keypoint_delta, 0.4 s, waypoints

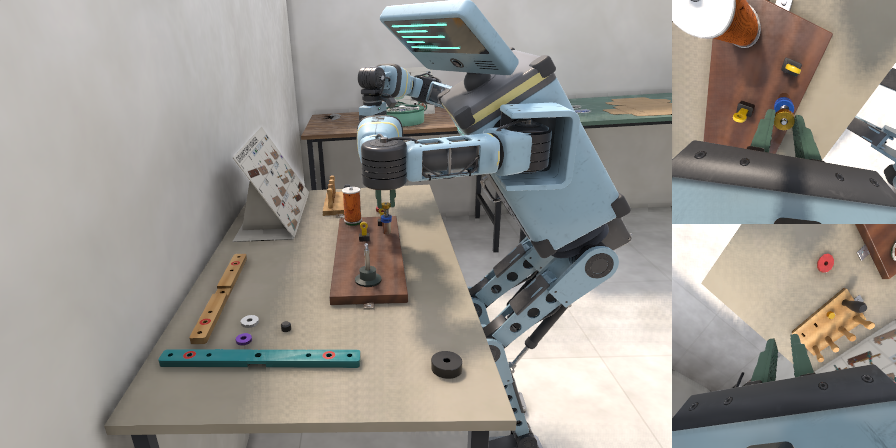R 104 406 1713, 0 100 -1, -55 -1 -84, 20. L 106 501 1336, 0 100 0, 100 0 8, 26. Base. Camera 617, -3 38 92, 100 7 0

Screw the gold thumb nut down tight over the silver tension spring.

L500500500510500501490500499
